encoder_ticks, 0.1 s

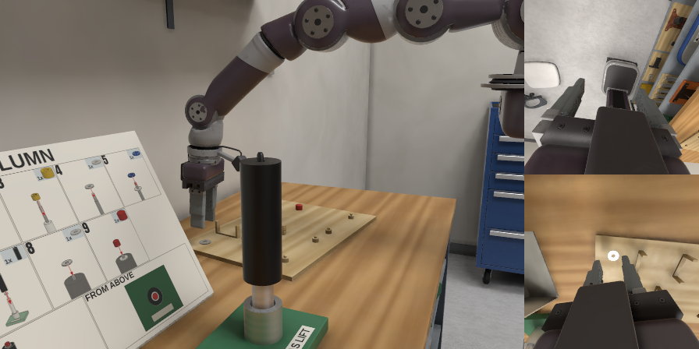R joints 82 87 -6 49 0 45 2, 139 -752 64, 1 -8 -100, -99 -12 0, 37. L joints -5 14 29 110 0 26 5, 382 157 231, 0 0 -100, 0 -100 0, 94. Torso joints 815. Base. Camera 879 -250 356, -88 -43 -22, -44 90 -2
2981,3038,1980,2610,2044,2560,2065,37,1987,2209,2383,3305,2048,2344,2108,94,815,0,0,2048

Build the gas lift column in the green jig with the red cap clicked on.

2984,3058,1970,2580,2048,2590,2059,37,1988,2209,2383,3305,2048,2344,2108,94,815,0,0,2048
